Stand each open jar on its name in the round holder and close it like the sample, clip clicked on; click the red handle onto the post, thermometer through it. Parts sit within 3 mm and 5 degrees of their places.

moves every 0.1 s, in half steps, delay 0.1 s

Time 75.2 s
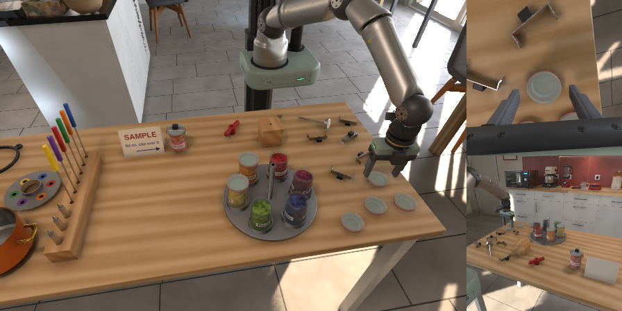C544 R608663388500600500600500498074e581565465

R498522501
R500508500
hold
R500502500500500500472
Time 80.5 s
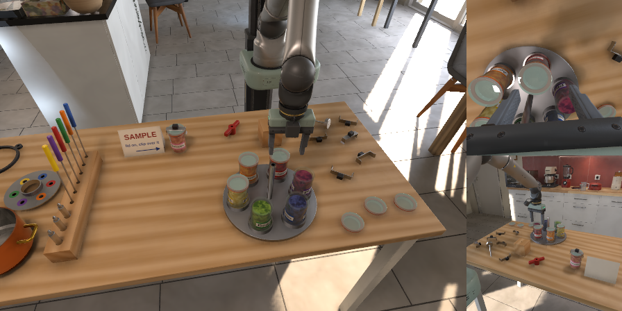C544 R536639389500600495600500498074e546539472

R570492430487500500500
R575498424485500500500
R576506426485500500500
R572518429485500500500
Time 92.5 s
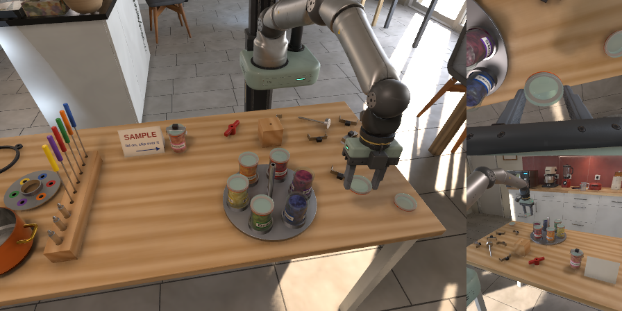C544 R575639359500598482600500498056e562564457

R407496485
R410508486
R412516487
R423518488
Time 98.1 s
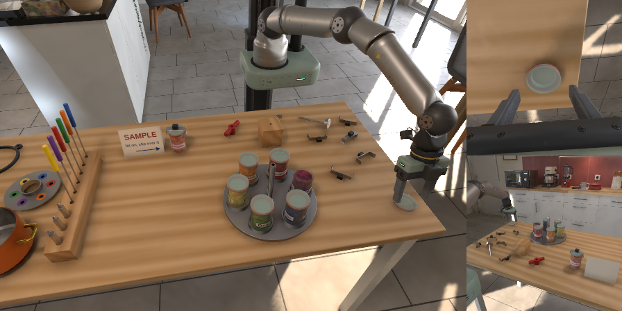C544 R620661365504597474599500515074e584580460

R502528499
R502522499
R500510500
hold
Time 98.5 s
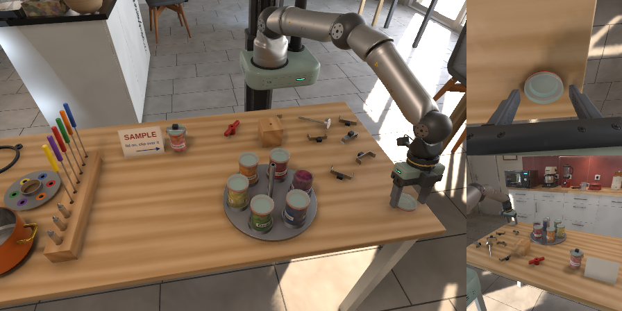C544 R620667365504597475599500515074e584584459

R500500500
hold
R500500500500500500472
hold
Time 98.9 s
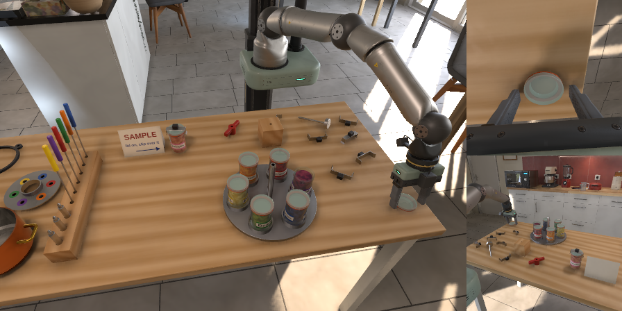C544 R620668365504597474599500515073e584584459

hold
hold
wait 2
R496488501
R490472501
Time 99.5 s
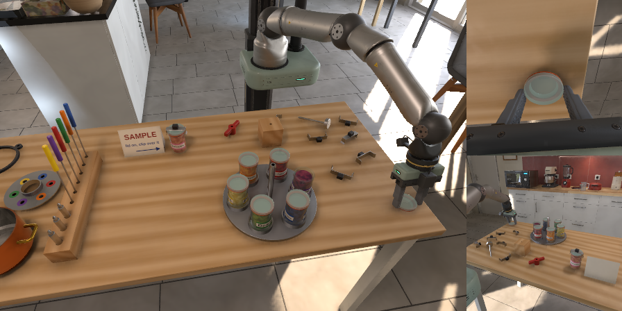C544 R620667365504597474599500515057e584584459

R476456503
R462446506
R448432508
R438428509
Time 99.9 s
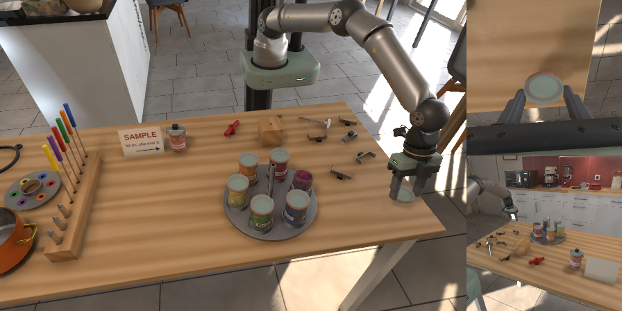C544 R613657365504597474599500515057e582574461

R431428509
R428430510
R422442512e465440521
R414460512
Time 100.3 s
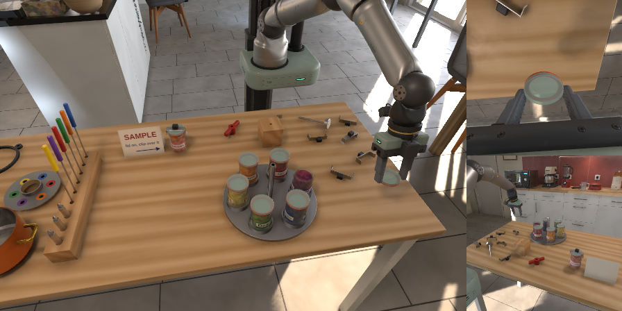C544 R597641368504596474599500515057e573558465

R407476512
R401484512
R400492514
R400500514
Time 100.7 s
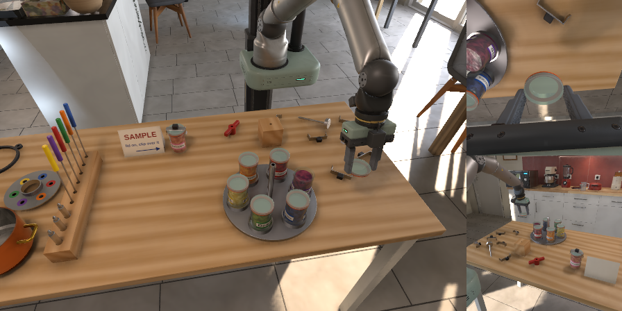C544 R576636370504597474599500515057e564547468

R402508514
R407514512
R421516510
R438518509
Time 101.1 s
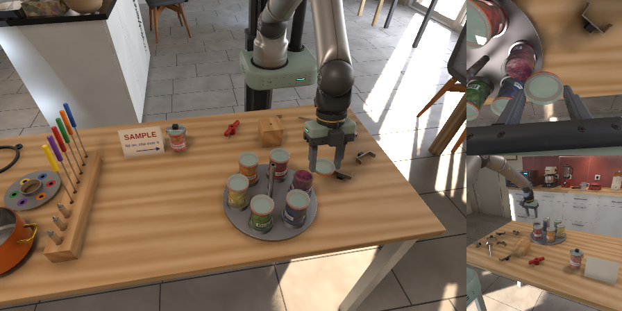C544 R555638373504597474599500515057e553542469

R456514507
R474508504
R486506502
hold
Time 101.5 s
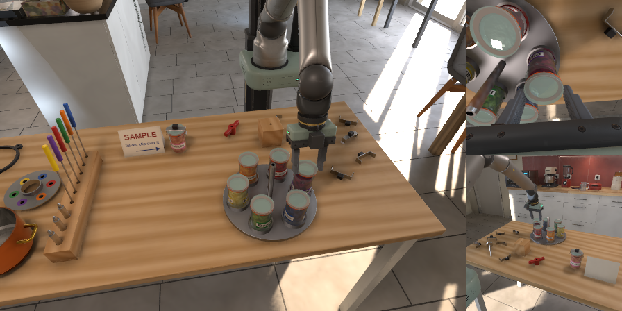C544 R547641374504597474599500515057e547542469

hold
hold
R499502498
R499508498
R500518500
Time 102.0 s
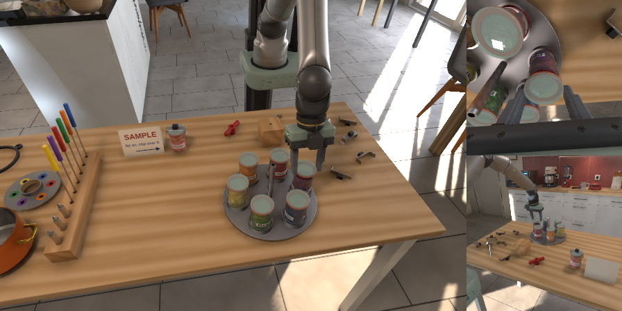C544 R546642374504597474599500515057e547542469

R500526500
R500518500
hold
hold
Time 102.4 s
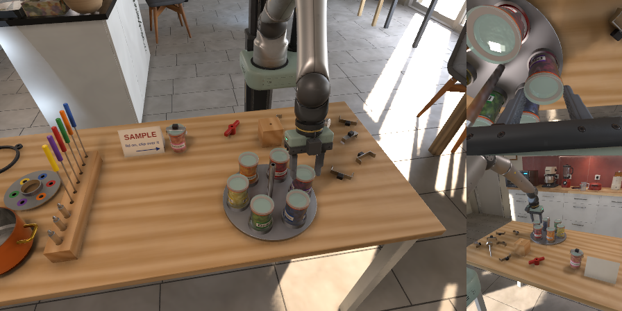C544 R546646374504597474599500515057e547544467

hold
R500502500500500500518
hold
hold
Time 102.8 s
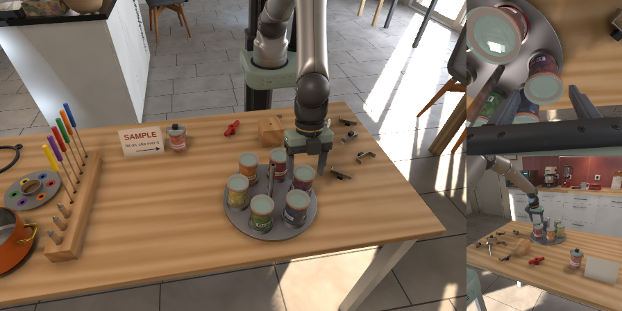C544 R546646374504597474599500515075e547544467

hold
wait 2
R504486501502502499500
R509472503504504501500
R527464513513512502500
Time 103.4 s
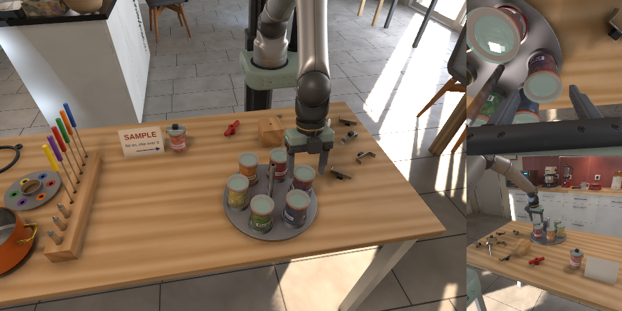C544 R547644374504597475599500514075e547543468

R544468522523520501500
R563476529532526501500
R573490534538530501461
R573514534541534498500
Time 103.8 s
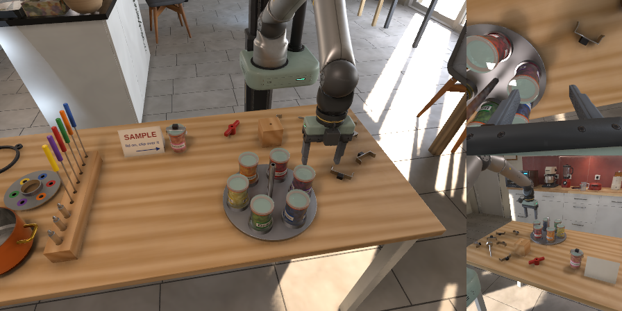C544 R558638380500600494600499497075e554545468

R566538532542536493500
R556560527541536491500
R549572523541534489500
R539574519536530487500
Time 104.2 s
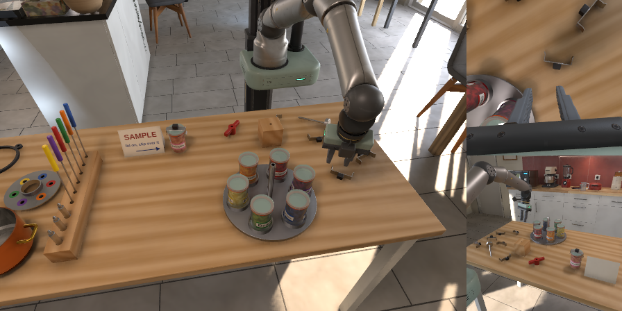C544 R572647386507597525596500470036e560560459

R532566515529528487500
R523550512522520489500
R514532506514512491500
R507516502506508494500
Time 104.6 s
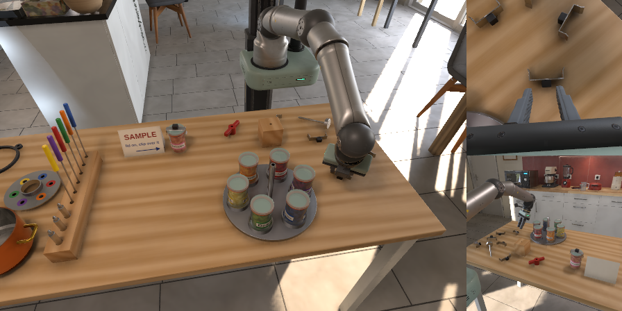C544 R578660389521589541589501454036e557578451

R503508501
hold
hold
hold
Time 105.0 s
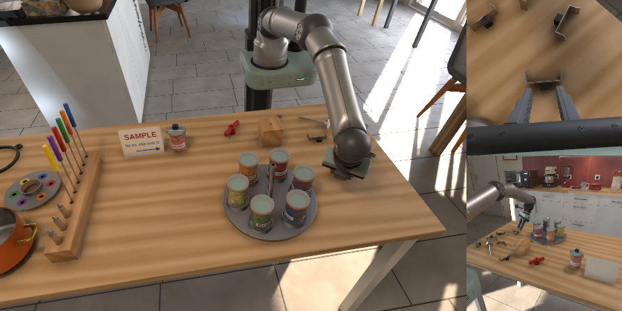C544 R579661390524588542588500452036e556580450

R501510502
R504520505
R506530506
R505532509
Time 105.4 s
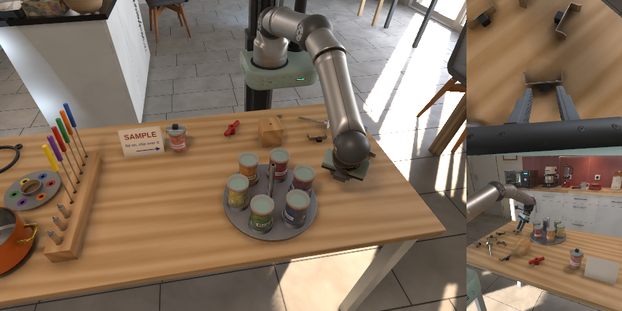C544 R580664390524588542588500452036e557581450

R502524508
R503510503
hold
R500500500
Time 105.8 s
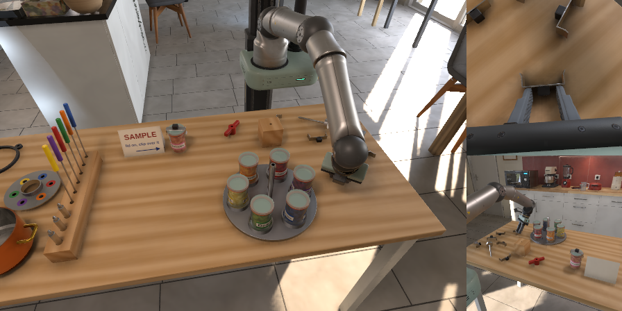C544 R581669392524588542588500452036e557582450

R498500501500502500472
hold
hold
hold
hold
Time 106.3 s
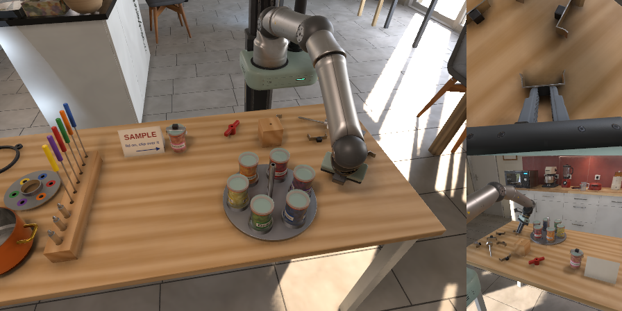C544 R580669392524588542587500451017e557582450

hold
R497488499498498501500
R493472498495498504500
R481456500486496509500
R468444499477492513500e519410536
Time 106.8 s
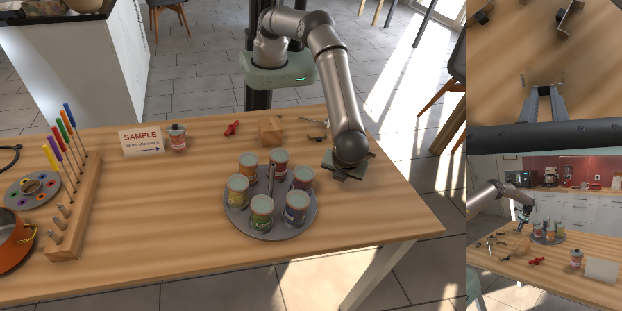C544 R579665391522589539588500452017e557579451

R458430500467488516500
R454424500462486518500
R448420500457486522500
R443422499454486521500
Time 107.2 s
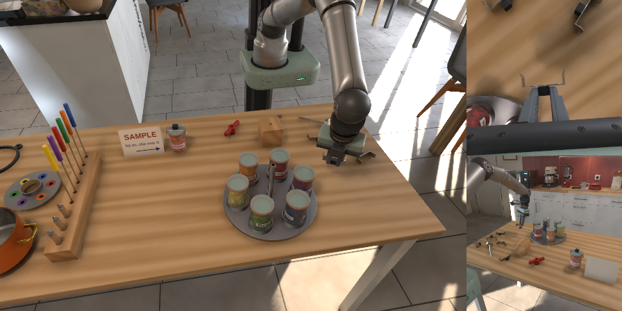C544 R570649391508598516592499460017e561555461

R441424497453484519500
R436432497453486519500
R430448499453486517500
R422464499450484515500
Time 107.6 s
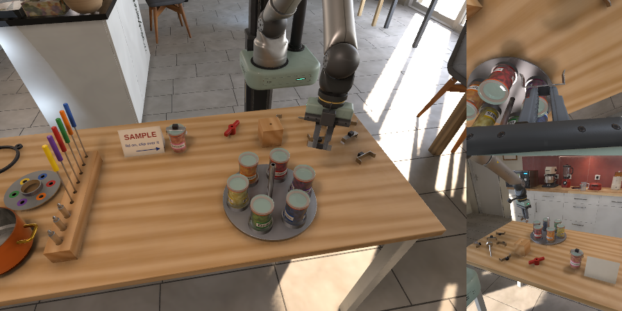C544 R556634391494598479596500471017e561534480

R413478496450486513500
R411490496451486511500
R411498496454486508500
R413500498456488507500
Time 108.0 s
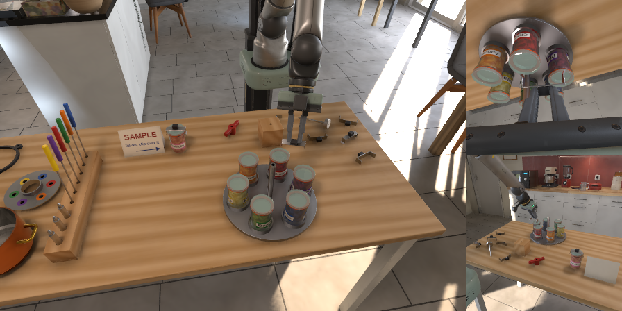C544 R537630390490583444598500482017e553524491

R415504497456488507500e411498498
R417508496454486506500
R427514495457486503500
R436518497463490501500
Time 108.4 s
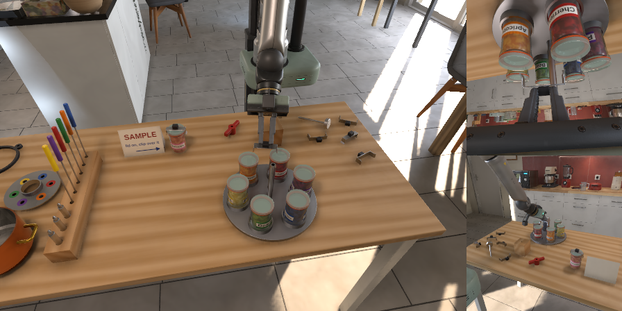C544 R518631390493559420600501492017e534523491

R456516499473492500500
R471512501481494500500
R483506499490498501500
R493504498496500501500
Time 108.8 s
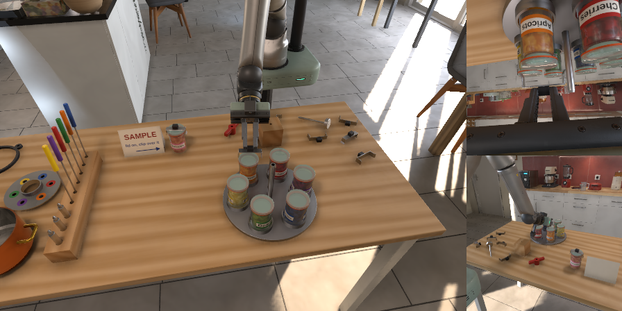C544 R509634390498543410600500498017e523529484

hold
R498500501
hold
hold
R500506500
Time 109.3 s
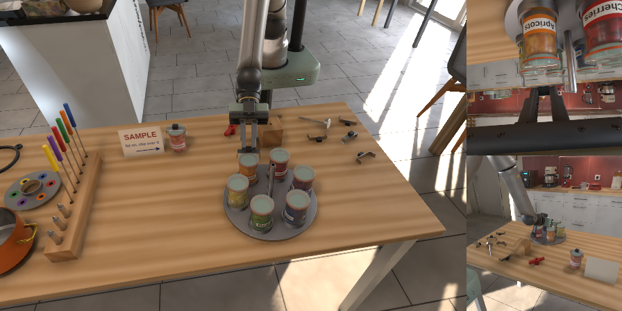C544 R509635390498542409600500498017e522530483

R500512500
R500522500
R500528500
R500524500
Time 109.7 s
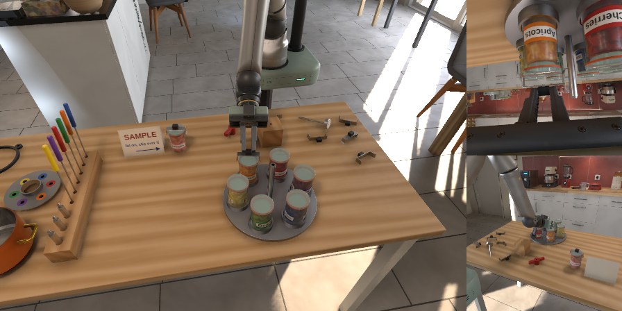C544 R509638390498542409600500497017e522531481

R500516500
R500514500502500499500
R499518498506500500500
R499522498508500500500
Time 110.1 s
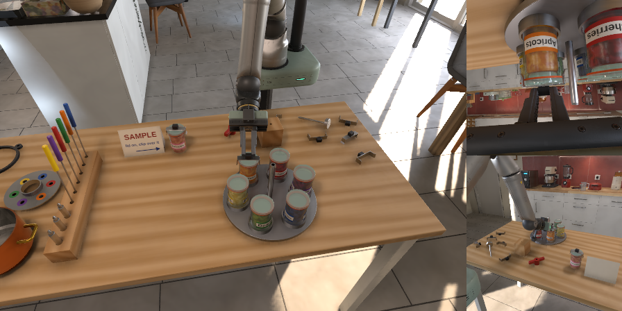C544 R509641389498542409600500498017e521534478

R499528498510500499500
hold
R499522498
R500510500502500499500
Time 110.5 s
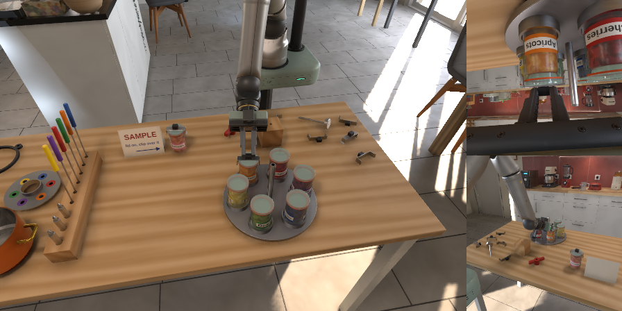C544 R509641389498543410600500498017e521534478

R501496502498500501500
R499490503498500501500
R500488500
R500492500
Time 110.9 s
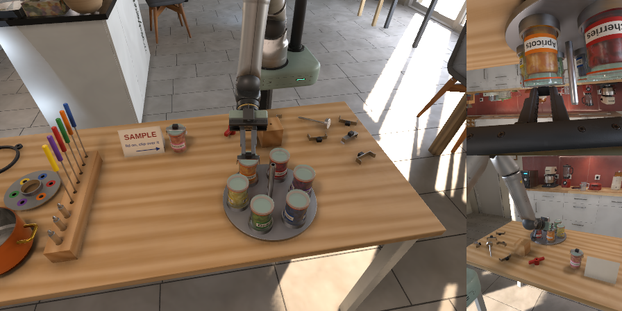C544 R509640390498543410600500498017e521534479

R500494500
hold
hold
R500506500
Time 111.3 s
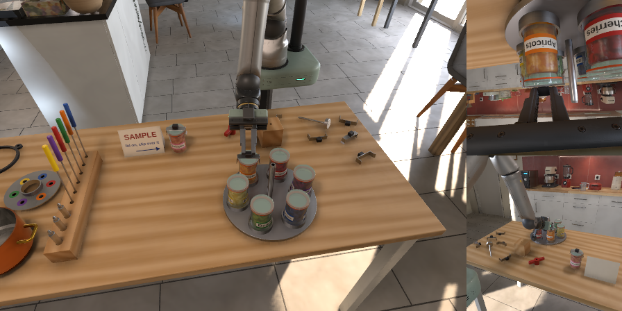C544 R509640390498542409600500498017e521533479

R500512500
R500510500
hold
hold
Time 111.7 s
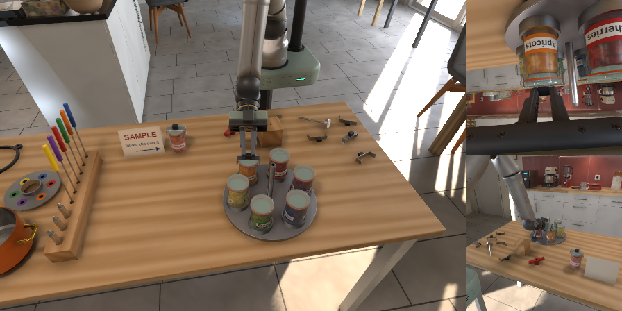C544 R509641389498542409600500498017e521534478

hold
hold
R500502500500500500517
hold
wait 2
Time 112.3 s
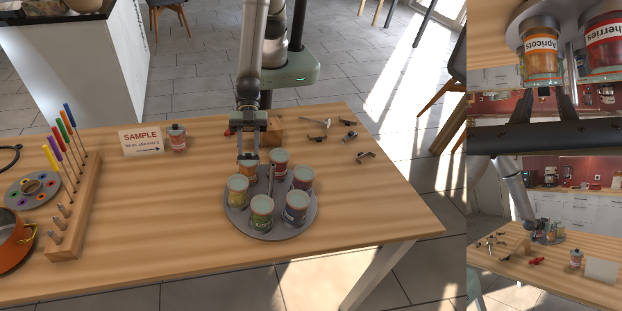C544 R509641390498542409600500498034e521534478

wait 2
R500488500502500499500
R503474501504500499500
R511464507513500500500
R521460512523498499503
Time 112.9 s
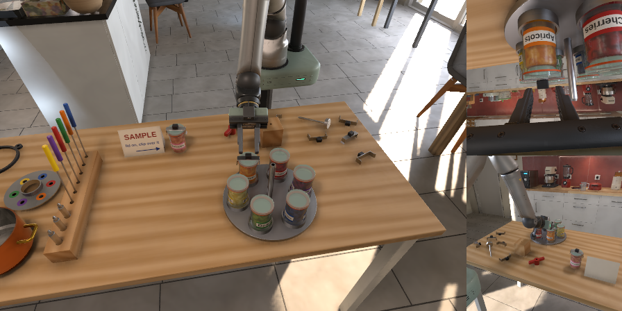C544 R509638390498544410600500498034e521532480

R539466524533496498500
R552476534542496500500
R567486540551496501500
R573494546552496500500
